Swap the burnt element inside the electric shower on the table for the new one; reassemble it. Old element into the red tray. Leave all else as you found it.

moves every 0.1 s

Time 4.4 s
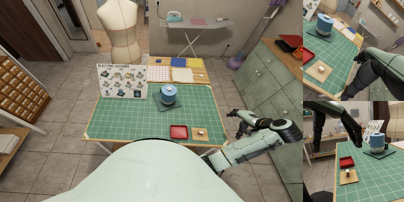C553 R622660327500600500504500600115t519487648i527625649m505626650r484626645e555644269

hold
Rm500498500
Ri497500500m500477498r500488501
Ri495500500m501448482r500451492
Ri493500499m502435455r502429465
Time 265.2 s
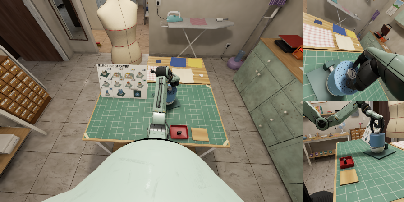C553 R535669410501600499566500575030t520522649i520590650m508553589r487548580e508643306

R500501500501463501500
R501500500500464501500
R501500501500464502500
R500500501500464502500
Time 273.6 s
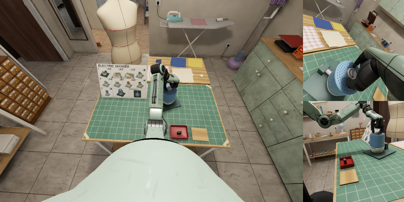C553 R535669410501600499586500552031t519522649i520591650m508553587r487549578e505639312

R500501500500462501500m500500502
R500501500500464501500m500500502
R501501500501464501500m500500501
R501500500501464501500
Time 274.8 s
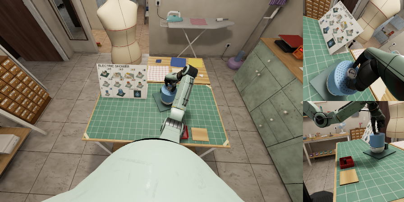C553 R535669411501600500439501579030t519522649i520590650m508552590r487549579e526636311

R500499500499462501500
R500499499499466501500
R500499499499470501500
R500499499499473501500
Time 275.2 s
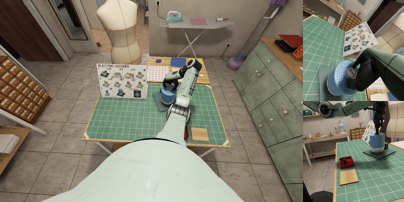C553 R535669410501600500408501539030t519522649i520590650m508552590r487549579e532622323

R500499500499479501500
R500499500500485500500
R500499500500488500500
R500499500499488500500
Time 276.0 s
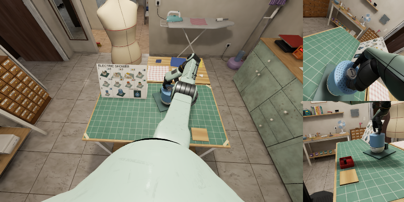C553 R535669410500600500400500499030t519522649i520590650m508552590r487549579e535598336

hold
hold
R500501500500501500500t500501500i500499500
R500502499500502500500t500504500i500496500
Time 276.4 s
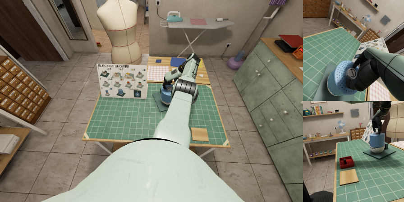C553 R535670410500600500400500499030t519522649i520590650m508552590r487549579e535596337

R500502499t500505500i500495500
R500501499500501500500i500495500
R500500500t500504500i500495500
R500500500500501500500t500504500i500495500
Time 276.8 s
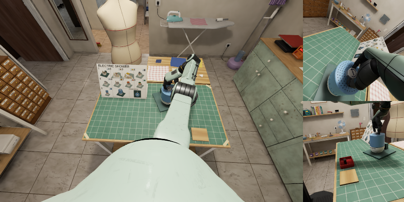C553 R535670410500600500400500501023t519526649i520585650m508552589r487549579e535599336

Rt500499500i500495500
R500500500500502500500t501505499i501495499
R500501500500508500500t501514497i502486497m500500497r500500497
R501501500500513500500t502525494i503478494m500500496
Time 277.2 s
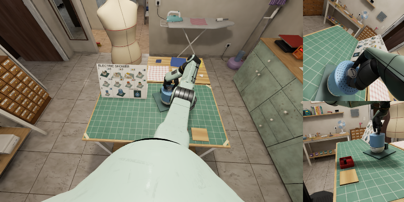C553 R535670410500600500400500509021t519527648i520583650m508552588r487549578e535604334

R501500500500515500500t502526493i503476493r500500496
R500500500500515500500t503526493i503475492m500500496r500500497
R500500500500515500500i504474492m500500496r500500497
R500500500500519500500m500500496r500500497
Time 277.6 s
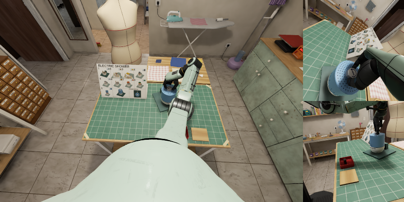C553 R535670410500600500406500533020t519529648i520583650m508552583r487549574e533616327

R500500500500525499500m500500496r500501497
R500500500500529499500
R500501500501532500500m500500496r500501497
R500501500501536500500
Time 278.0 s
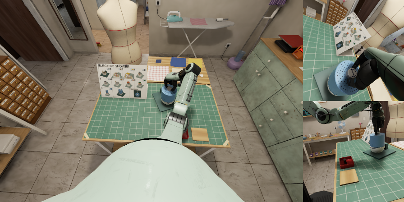C553 R535670410500600500431500572020t519529648i520583650m508552579r487550571e529631316

R500501500500538499500i504475493m500501497r500501497
R500501500500537499500
R500501500500537500500
R500501500500536500500t504525493m500501499r500501499
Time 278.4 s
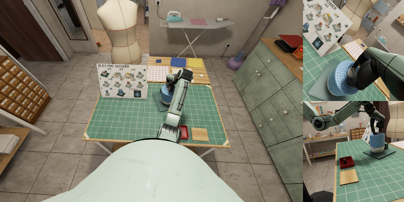C553 R535670410500600500482500598020t519529648i520583650m508553576r487551568e521642306

R500501500500536499500
R500501500500536499500
R500501500500535499500
R500501500499535499500
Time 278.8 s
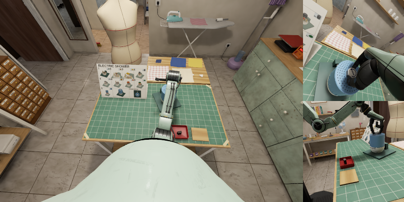C553 R535670410500600500536500593021t520529648i520583650m508554576r487552568e513645302

R500500500499536500500
R500500500500536500500
R500500500500536499500
R500500500499536499500
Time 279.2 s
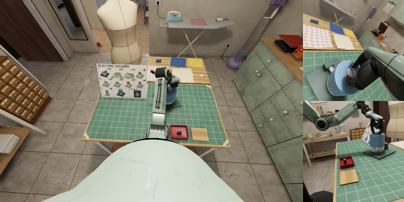C553 R535670410500600501580500560021t520529648i520583650m508554576r487552568e507643306

R499500500499537500500
R500500500500540500500
R500500500499539499500
R499500500499537499500
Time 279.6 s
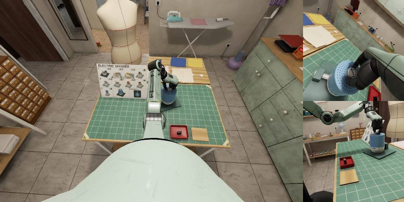C553 R535670410500600500600499505021t520529648i520583650m508554576r487552568e503634318

R500500500500535500500
R500500500500530500500
R500500500499526500500
R500500500499524501500
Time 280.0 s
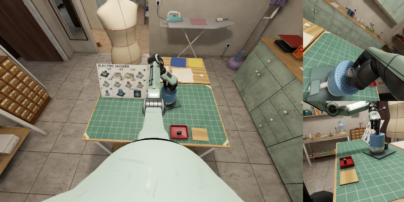C553 R535671410501600500592499461020t520529648i520583650m508554576r487552568e503619331

R500500500500518501500
hold
R500499500500501500500
hold
Rt502524494i504476493
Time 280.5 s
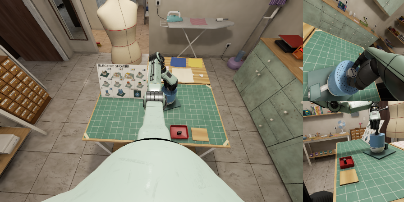C553 R535671410500600500587500451021t520529648i520583650m508554576r487552568e503612336

Rt501512498i502488498
R500499500500499500500t500499500i500499500
R499498500i499500500
R499497500500499500500i500501500
R500497501500492500500t500499500
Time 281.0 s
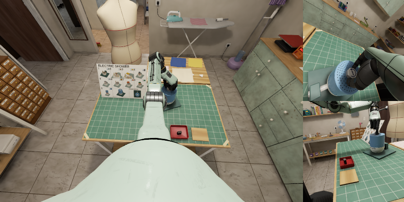C553 R535670410500600500588500452024t520527649i520585651m508554576r487552568e503613335

R500498501500482500500i500501500
R499500499500476500500t500495500i500505499m500500501r500499501
R499500499500473500500i500505499m500499506r500498506
R500501500500469500500m500498509
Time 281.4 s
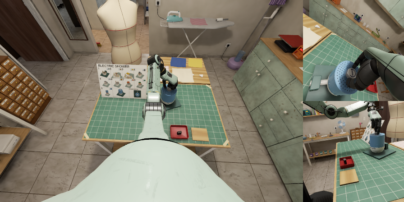C553 R535669410500600500599500484029t520523649i520589650m508554577r487551569e502625326

R500501500500465500500i500501500m500498509r500499506
R500501499500462500500m500500507r500499506
R500500499501461500500m500500505r500499506
R501500499501461500500
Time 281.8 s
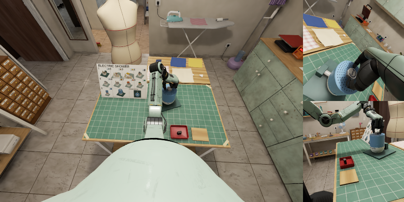C553 R535669410500600499592500540030t520522649i520590650m508552588r487549578e504639313

R501501500500462501500
R501501500500463501500
R500501501501463501500m500500501
R500501500501464501500
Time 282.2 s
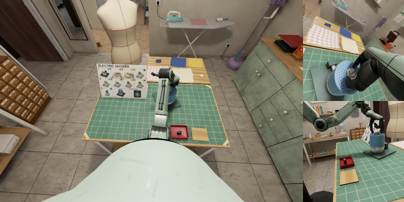C553 R535669410501600499554500584030t520522649i520590650m508552589r487549579e510645304

R500501500500464501500
R500500500500464501500
R500500500500464502500
R500500500500464502500
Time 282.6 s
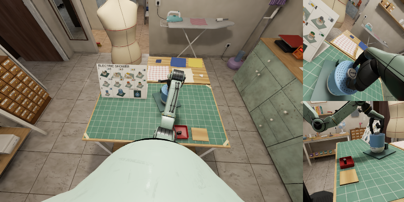C553 R535670410501600500501500600030t520522649i520590650m508552590r487549579e517644303

R501500501500463501500
R501500501499463501500
R500500500499462502500
R500500500499461502500
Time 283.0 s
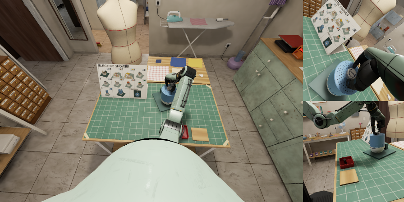C553 R535670410502600500447501585030t520522649i520590650m508552590r487549579e525637311

R500499500499469502500
R501499499499486501500
R500500499500497501500
R499499499500500501500
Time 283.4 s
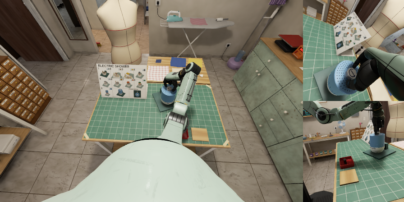C553 R535670410500600500425500566030t520522649i520590650m508552590r487549579e529630316

hold
R500501501t500503500i500497500
R499503501t500505500i500496500
R499503500500501500500
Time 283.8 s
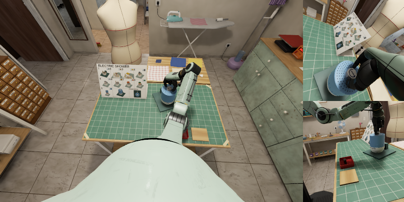C553 R535670410500600500425500566027t520524649i520588650m508552590r487549579e529630316

R499502499500502500500t500504500i500496500
Rt500499500i500496500
R499500500500501500500t500498500i500496500
Ri500496500
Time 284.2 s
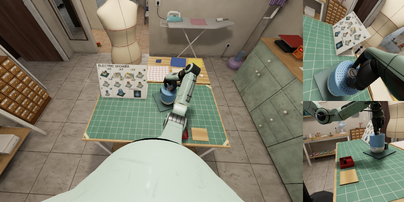C553 R535670410500600500427500568024t520525649i520584650m508552590r487549579e529631316

R500500500500501500500t500505499i500496499
R500500500500510500500t501516497i501488497m500500497r500500497
R500500500500525500500t502525494i503479494m500499496
R500500499500535499500t503526494i504478494r500500496
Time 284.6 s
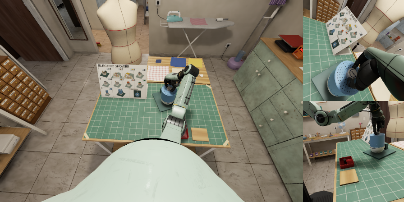C553 R534671410500600500441500581021t519527648i520582649m508552587r487549577e526635312

R500500500500538499500i503477493m500500496r500500497
R500500500500538500500i503476493m500500496r500500497
R499500500500537500500m500500496r500500497
R500500500500537499500m500500496r500500497
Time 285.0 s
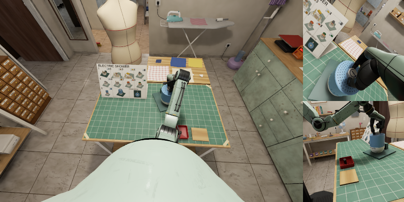C553 R535671410499600500494500600020t518528648i520582649m508552583r487549574e518643304

R500500499500537499500t505524494m500500496r500501497
R499500499500536499500
R499500500500536499500i504476493m500501497r500501497
R499500499499535499500
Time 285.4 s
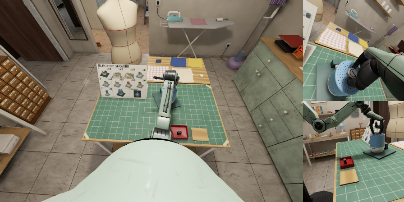C553 R535671410499600501548500588020t518528648i520582650m508552579r487550570e511645303

R499500499499531499500
R499500499499527499500i503476493m500501498r500501498
R500500499499526499500
R500500499499526499500t510523494i502477493m500501499r500502499
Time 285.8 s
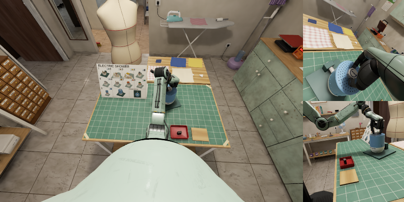C553 R535671410500600501580500559020t513529648i522582650m508553576r487551568e506642308

R500500498499526499500
R500499498499526500500t513523494
R500500497499526500500
R500499496498523500500
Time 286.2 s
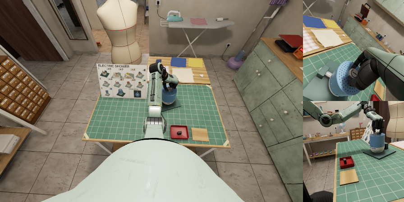C553 R535671411500600502597500526018t518531648i522582650m508554576r487552567e503636314

R501499494498514500500
Rt502518495
hold
Rt497518495
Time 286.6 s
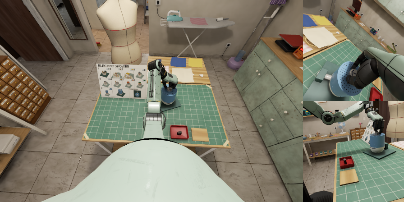C553 R535671411500600501599500515014t525534647i522581649m508554576r487552567e503633317

Rt498512497i501486496
Rt499503499i500497499
Rt500499500i500501500
Rt500499500
Rt499499500i499499500
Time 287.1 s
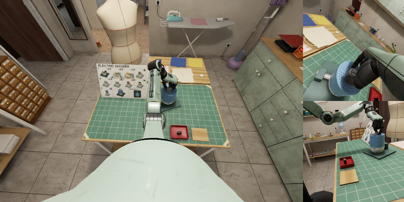C553 R535671411500600501599500514018t528532648i522584650m508554576r487552567e503634318

Rt498500500i500499500
R500497498499500500500t497498500i499501500
R500486498t495492500i499506499m500499505r500498504
R500476496499497500500t492485500i497511499m500500507r500497507
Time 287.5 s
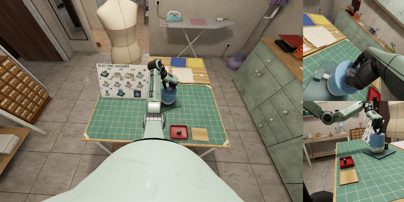C553 R535668410500600500599500514023t525528648i522587650m508554577r487552568e503633318

R499474492500491500500t494484501i498514500m500500507r500497508
R499478489500486500500t497486501i499512501m500500507r500498507
R500486487499484500500t500489500i500510500m500499506r500499505
R500492486499483500500t500493500m499499505r500500504
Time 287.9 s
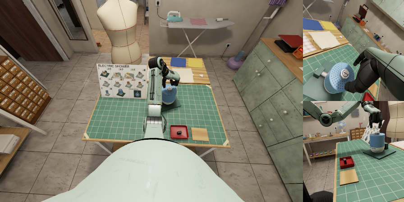C553 R534658406501600500595499533048t520511649i520602650m508553586r487548577e504637314

R500496486500482500500
R499497486500482500500m500500502
R499497486499483501500
R500496486499483501500
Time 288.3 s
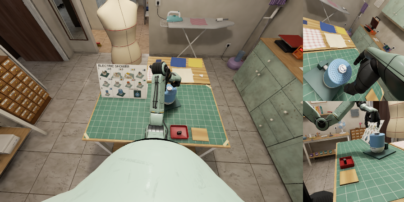C553 R534657400500600500582500557053t519507649i520606650m508552589r487548580e506644306

R500496487500483500500
R499497486500483500500
R499497486500482501500
R500496486500482501500
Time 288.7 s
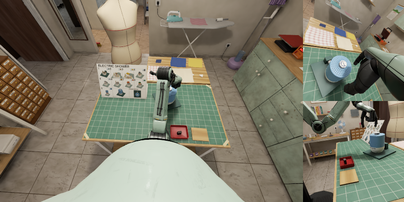C553 R534655394501600500563500577053t519507649i520606650m508552590r487548580e508648299

R500496486500483500500
R499496486500483500500
R499496486499483501500
R500496487499483501500
